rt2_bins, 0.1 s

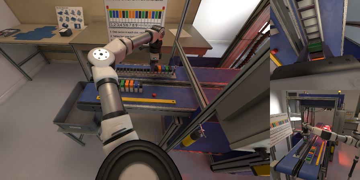R 845 -63 962, -1 0 -100, 100 2 -1, 45. Base. Camera 248 6 1393, 66 5 -75, 8 -100 0

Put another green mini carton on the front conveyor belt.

0 128 128 128 128 128 128 169 128 128 128
